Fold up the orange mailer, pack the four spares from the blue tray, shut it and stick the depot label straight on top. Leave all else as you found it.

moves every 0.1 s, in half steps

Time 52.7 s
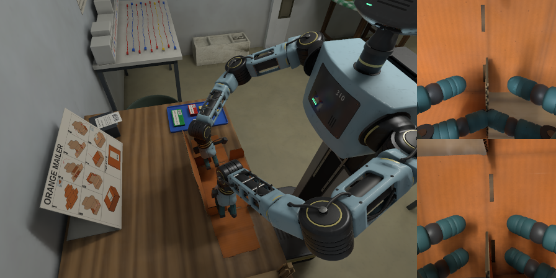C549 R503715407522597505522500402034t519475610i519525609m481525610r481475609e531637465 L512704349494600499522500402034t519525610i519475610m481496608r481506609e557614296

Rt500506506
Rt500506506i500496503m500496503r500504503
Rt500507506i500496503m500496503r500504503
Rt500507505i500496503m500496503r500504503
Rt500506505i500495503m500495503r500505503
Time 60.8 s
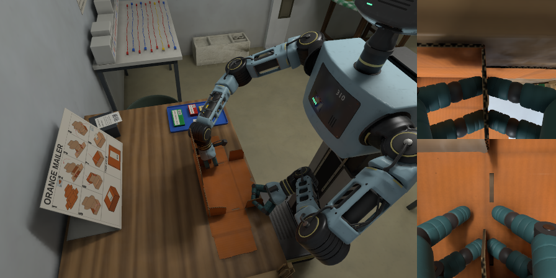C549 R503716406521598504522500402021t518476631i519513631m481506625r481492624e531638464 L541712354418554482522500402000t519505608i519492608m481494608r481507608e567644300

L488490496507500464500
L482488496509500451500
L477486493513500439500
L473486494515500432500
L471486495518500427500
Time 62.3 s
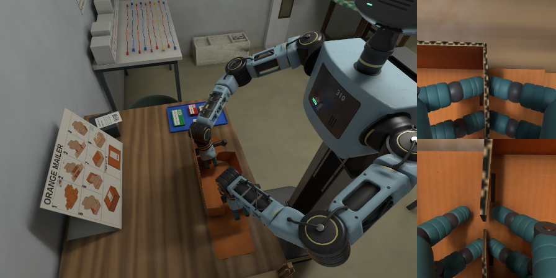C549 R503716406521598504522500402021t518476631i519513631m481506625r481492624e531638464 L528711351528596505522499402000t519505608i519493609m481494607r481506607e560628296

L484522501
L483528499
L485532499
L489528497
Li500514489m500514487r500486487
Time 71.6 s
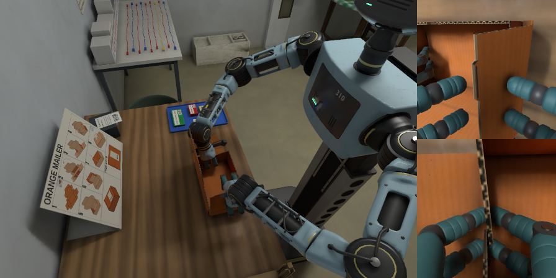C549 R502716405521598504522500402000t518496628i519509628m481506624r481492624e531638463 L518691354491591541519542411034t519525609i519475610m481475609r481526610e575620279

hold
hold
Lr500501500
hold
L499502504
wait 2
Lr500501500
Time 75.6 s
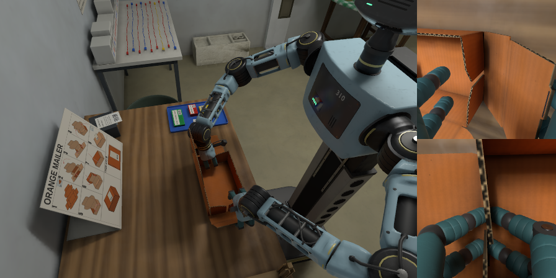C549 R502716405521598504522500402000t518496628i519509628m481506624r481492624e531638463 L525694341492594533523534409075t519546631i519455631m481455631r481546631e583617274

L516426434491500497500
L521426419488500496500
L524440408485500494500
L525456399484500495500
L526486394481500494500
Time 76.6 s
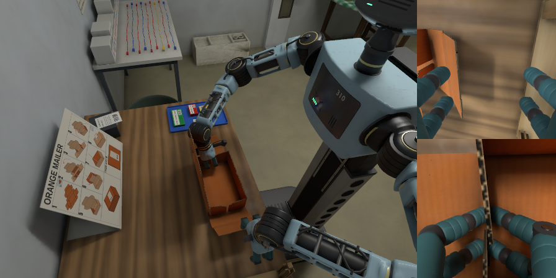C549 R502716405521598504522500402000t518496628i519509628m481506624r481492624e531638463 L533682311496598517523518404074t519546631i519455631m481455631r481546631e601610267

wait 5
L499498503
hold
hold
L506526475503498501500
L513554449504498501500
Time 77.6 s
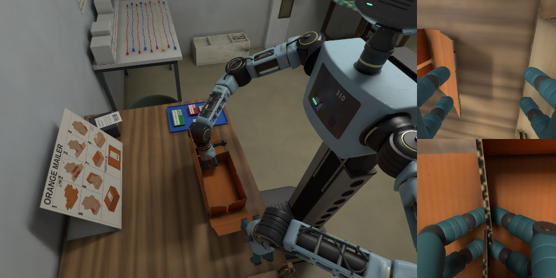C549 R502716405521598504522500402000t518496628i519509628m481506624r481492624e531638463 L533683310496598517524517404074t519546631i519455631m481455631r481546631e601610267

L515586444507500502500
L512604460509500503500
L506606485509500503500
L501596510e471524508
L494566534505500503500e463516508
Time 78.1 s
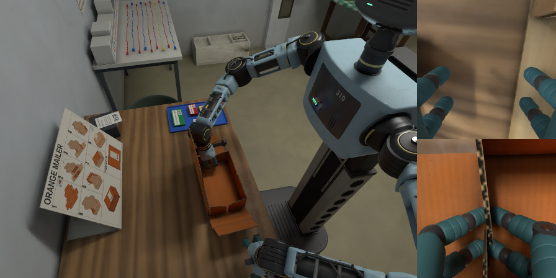C549 R502716405521598504522500402000t518496628i519509628m481506624r481492624e531638463 L534701303495597523524523406074t519546631i519455631m481455631r481546631e602614268

L491534549505500503500e469514508
L486500559e471508508
L486476566e473502507
L484464571
L481460576
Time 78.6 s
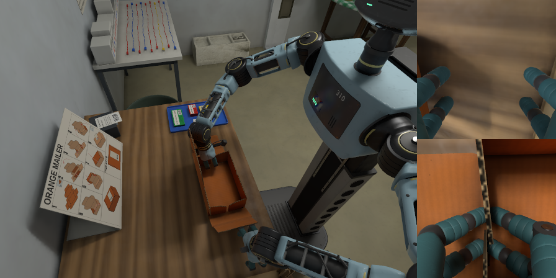C549 R502716405521598504522500402000t518496628i519509628m481506624r481492624e531638463 L532702314494597525523526406074t519546631i519455631m481455631r481546631e596616269

L481462580503500501500i500499500
L479466583504500501500
L481470587504500501500
L481474589507500502500
L479478589509500503500
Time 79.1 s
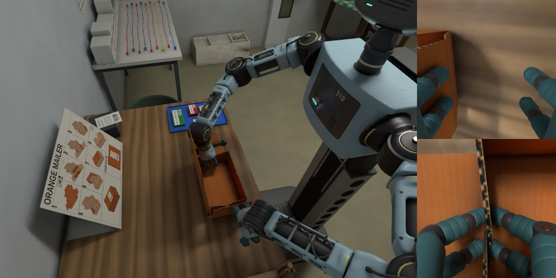C549 R502716405521598504522500402000t518496628i519509628m481506624r481492624e531638464 L528696330493596527523528407075t519546631i519455631m481455631r481546631e588616272

L481484587514500504500
L486490564
Li500499501
Lm500499500
hold
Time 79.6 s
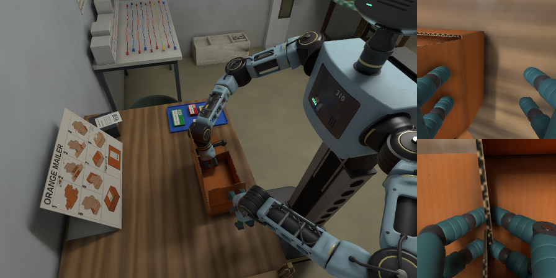C549 R502716405521598504522500402000t518496628i519509628m481506624r481492624e531638464 L525694341492594533523534409074t519546631i519455632m481455631r481546631e583618274

Li500498500
L501500504
L500502506503500501500t500497497i500502496m500504495r500496496
L494510527516500503500t500495494i500503495m500504494r500495495e495506504
L489520550530500507500t500494491i500505491m500506491r500494491
L486532566537500509500t500495491i500504491m500505491r500495491
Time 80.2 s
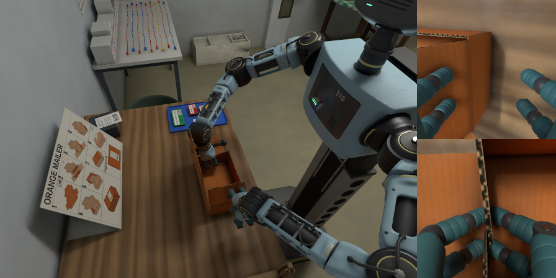C549 R502716405521598504522500402000t518496628i519509628m481506624r481492624e531638464 L524695344491592539522540411063t519540625i519461627m481460626r481541626e583619275

L483540569535500509500t500494492i500503492m500505492r500495492
L485544562525500506500t500493493i500503493m500505493r500494493
L488544553t500493494i500504494m500506494r500493494
L492540539496498499500t500494495i500505494m500506494r500493494
L496536525480498496500t500495496i500505495m500505495r500494495
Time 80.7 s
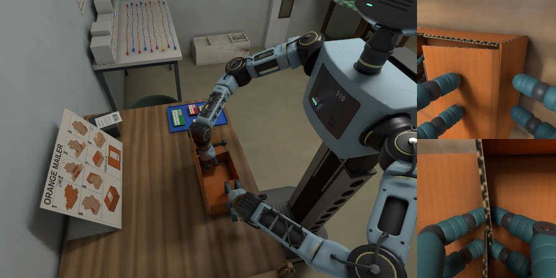C549 R502716405521598504522500402000t518496628i519509628m481506624r481492624e531638464 L521703356488584553520554419044t519530614i519470615m481469614r481531615e579626279

L499532515470500493500t500496497m500504497r500496496
L499530509464500493500t500497497i500503497m500500501r500497497
L500528506461500492500t500501501m500499501r500501501
L499530504457500491500i500503498e442492547
L501528502454500490500t500497498i500504499m500506497r500495498
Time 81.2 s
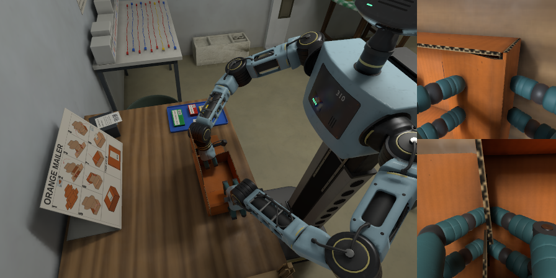C549 R502716405521598504522500402000t518496628i519509628m481506624r481492624e531638463 L521709357492594533523534409037t519528612i519474610m481472613r481528613e570626285

L499526498454500490500t500495497i500503500r500493497
L500520494457500491500t500495497
L500518494461500492500r500495498
L500514494464500493500i500502500m500503499
L502514493466500492500t500498500m500503500r500496499
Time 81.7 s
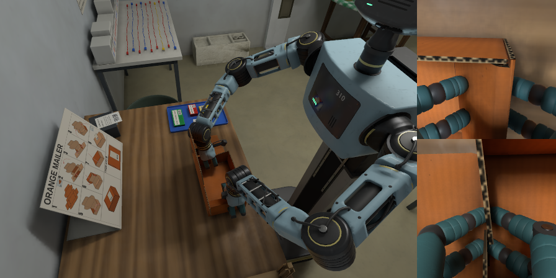C549 R502716405521598504522500402000t518496628i519509628m481506624r481492624e531638463 L522713355499600507524507403030t519523609i519477609m481477609r481523610e561625294

L501512491470500493500t500494498i500506497m500505497r500493496
L503510491479500494500t500493497i500507496m500506496
L501508491489500497500t500493497i500507497m500506497r500493496
L501504491498500501500i500507497m500506498r500493497
L502504493503500501500t500495498i500507497m500506498
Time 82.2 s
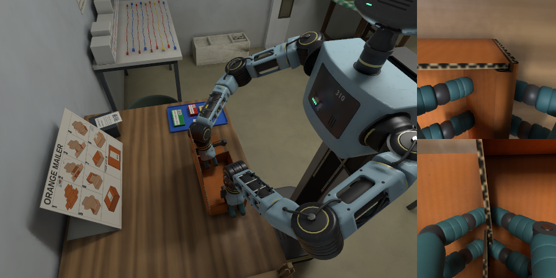C549 R502716405521598504522499403000t518496628i519509628m481506624r481492624e531638464 L522715353502600494524494403018t519517607i519482607m481482607r481517607e558626299

L504504492507500502500t500495498i500507497r500494498
L502506493513500502500i500507496m500506497
L503506495520500502500i500508496m500507497r500494497
L503506497523498501500t500496498i500509495m500508496r500494497
L503506497526498502500t500495498i500510495r500494497
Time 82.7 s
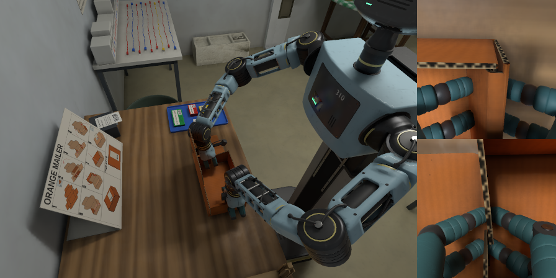C549 R502716406521598504522499403000t518496628i519509628m481506624r481492624e531638463 L522715353500600503524503403016t519515606i519483608m481483607r481515606e561626295

L506508498528500501500t500495497i500511494m500509495r500494497
L506508498528500501500i500511493m500510494
L506508500528500501500i500512492r500494498
L506508500526500502500t500495497i500513491m500511493
L506508500520500502500i500513490m500512492
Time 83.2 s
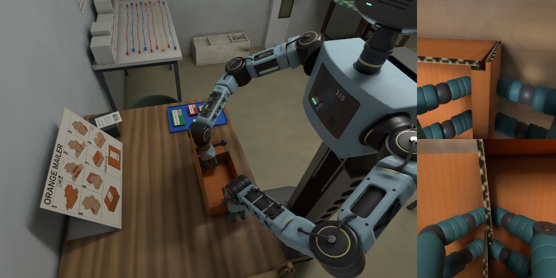C549 R502716406521598504522499403000t518496628i519509628m481506624r481492624e531638464 L522715354499598521524521405014t519514606i519483608m481483608r481513604e566627289

L506508500513500500500t500495496i500514489m500512492
L504506501t500495496r500495500
L504506501
Lt500494495i500511491m500509495r500493500
Lt500491495i500511493m500509496r500491500
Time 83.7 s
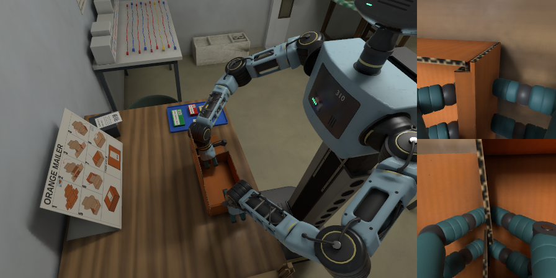C549 R502716405521598504522500403000t518496628i519509628m481506624r481492624e531638464 L523716353499597526524525406005t519511605i519490605m481489604r481511603e568628288

L503500501500500500500t500494496i500509495m500507497r500494500
L505490503489500497500t500498499i500503498m500502498r500498500
L507476502477500493500t500502500i500499499m500499499r500502499
L500446500468500494500t500504500i500497499m500497499r500504499e463464523
L491418497465500497500t500506500i500496499m500496499r500505499e461448522
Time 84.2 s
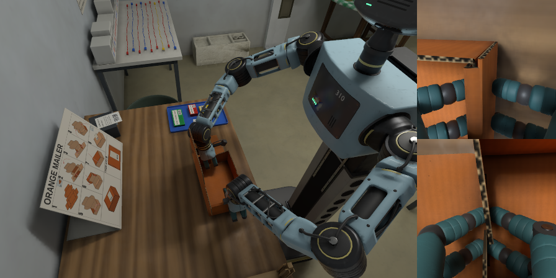C549 R502716406521598504522500403000t518496628i519509628m481506624r481492624e531638464 L523713353501599517525516404009t519512606i519487606m481487606r481512604e565626289

L484398495468500500500t500513502i500488501m500489502r500512503e464440518
L479396494473500503500t500511502i500489503m500490503r500512505
L482420496482500502500t500507502m500492504r500508505
L489452497i500496502r500504503
hold
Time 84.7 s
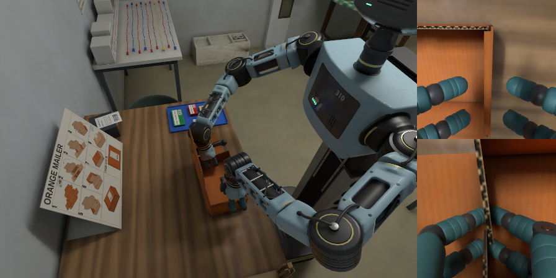C549 R502716406521598504522499403000t518496628i519509628m481506624r481492624e531638464 L520696352500600501525501403032t519525609i519476608m481477609r481524609e561617291

Li500499501m500498501
hold
hold
Lt500495506i500504503m500504503r500496503
Lt500494506
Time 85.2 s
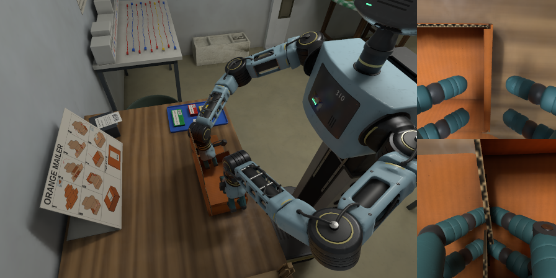C549 R502716406521598504522499403000t518496628i519509628m481506624r481492624e531638464 L520695352500600500525500403030t519523612i519477611m481477611r481523610e560616292

Lt500494506i500504503m500504503r500496503
Lt500493505i500504503m500510495r500496503
Lt500493505i500504503m500510495r500496503
Lt500496506i500505503m500510495r500497503
Lt500501506i500505502m500508495r500499503
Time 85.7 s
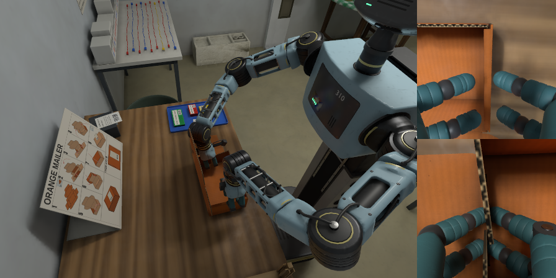C549 R502716406521598504522499403000t518496628i519509628m481506624r481492624e531638464 L520695352500600500525500403015t519514621i519483615m481489608r481518615e560616292

Lt500505506i500504502m500508496r500501503
Lt500507506i500501503m500507496r500503503
Lt500508505m500507497r500503503
Lt500508505i500498503m500507497r500503503
Li500498503m500506497r500503503
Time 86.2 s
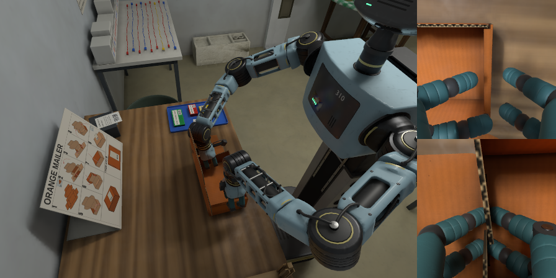C549 R502716406521598504522499403000t518496628i519509628m481506624r481492624e531638464 L520695352500600500525500403025t519525630i519484619m481499602r481521619e560616292

Li500497503m500506497r500503503
Li500497503m500506496r500504503
Li500505502m500505501r500495502
Li500497503m500506496r500504503
Li500495503m500506495r500505503
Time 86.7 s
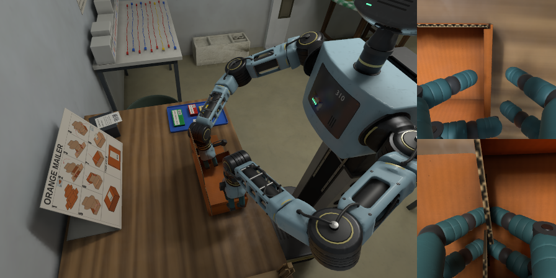C549 R502716406521598504522499403000t518496628i519509628m481506624r481492624e531638464 L520695352500600500525500403027t519527631i519483623m481506600r481522623e560616292

Li500493503m500506494r500508503
Li500494503m500506495r500506503
Li500495503m500505495r500505502
Li500496503m500505495r500505502
Li500496503m500505495r500505502
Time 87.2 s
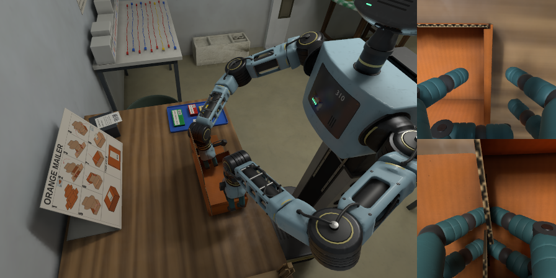C549 R502716406521598504522499403000t518496628i519509628m481506624r481492624e531638464 L520695352500600500525500403037t519527631i519474628m481515591r481533627e560616292

Li500495502m500505495r500505502
Li500495502m500505495r500505502
Li500495502m500504496r500505502
Li500495502r500505501
Lr500505501
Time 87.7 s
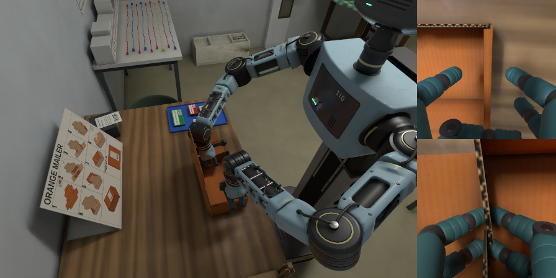C549 R502716406521598504522499403000t518496628i519509628m481506624r481492624e531638464 L520695352500600500525500403044t519527631i519467631m481521585r481540630e560616292

Lr500505501
hold
L501502502
L501518502
L501536502
